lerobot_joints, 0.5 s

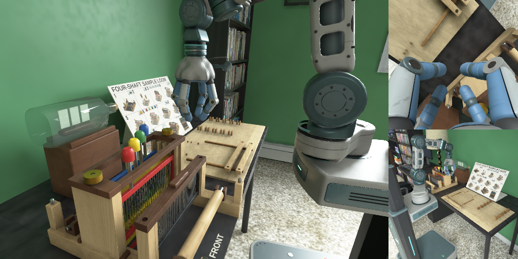R joints -56 67 4 110 -1 66 -88, 481 72 217, 1 1 -100, 23 97 1, 38, tips 0 -28 157, 29 0 157, 0 28 157, -28 0 157. Torso joints 509. Base. Camera 328 679 388, 23 -92 -33, -97 -25 2
{"j1.pos": -55.5, "j2.pos": 67.4, "j3.pos": 4.0, "j4.pos": 109.6, "j5.pos": -1.2, "j6.pos": 66.0, "j7.pos": -87.6, "grip.pos": 24, "thumb_x.pos": 0.0, "thumb_y.pos": -28.5, "thumb_z.pos": 157.1, "index_x.pos": 28.5, "index_y.pos": 0.0, "index_z.pos": 157.1, "middle_x.pos": 0.0, "middle_y.pos": 28.5, "middle_z.pos": 157.3, "ring_x.pos": -28.3, "ring_y.pos": 0.0, "ring_z.pos": 157.4, "t1.pos": 509.3, "forward.pos": 0.0, "left.pos": 0.0, "turn_left.pos": 0.0}

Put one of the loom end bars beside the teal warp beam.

{"j1.pos": -52.0, "j2.pos": 79.7, "j3.pos": -3.2, "j4.pos": 122.0, "j5.pos": -0.1, "j6.pos": 61.1, "j7.pos": -84.0, "grip.pos": 24, "thumb_x.pos": 0.0, "thumb_y.pos": -28.7, "thumb_z.pos": 156.8, "index_x.pos": 28.9, "index_y.pos": 0.0, "index_z.pos": 157.3, "middle_x.pos": 0.0, "middle_y.pos": 28.8, "middle_z.pos": 157.4, "ring_x.pos": -28.6, "ring_y.pos": 0.0, "ring_z.pos": 157.2, "t1.pos": 509.3, "forward.pos": 0.0, "left.pos": 0.0, "turn_left.pos": 0.0}
